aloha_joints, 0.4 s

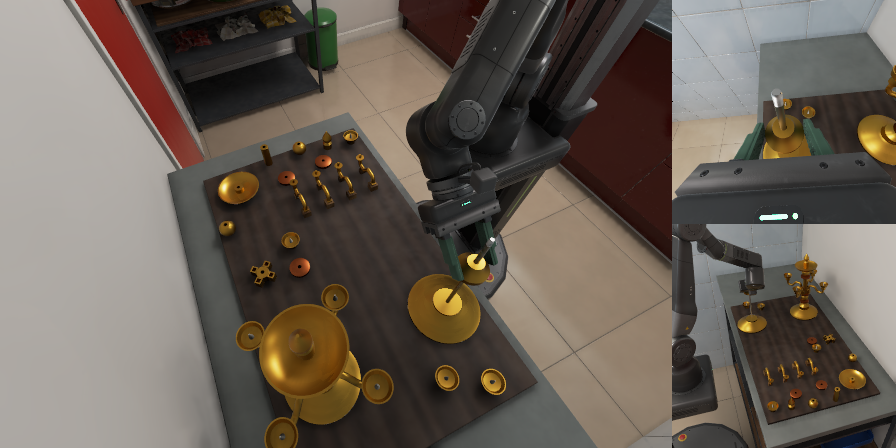R joints -32 26 97 62 46 81, 408 346 1088, 0 75 -66, 100 0 0, 55. Torso joints 536. Base. Camera 686 476 1581, -18 -51 -84, -92 40 -4
[-0.554, 0.461, 1.688, 1.078, 0.805, 1.406, 0.50, 0.536, 0.000, 0.000, 0.000]

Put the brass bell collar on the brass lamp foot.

[-0.520, 0.665, 1.724, 1.297, 0.738, 1.071, 0.41, 0.537, 0.000, 0.000, 0.000]
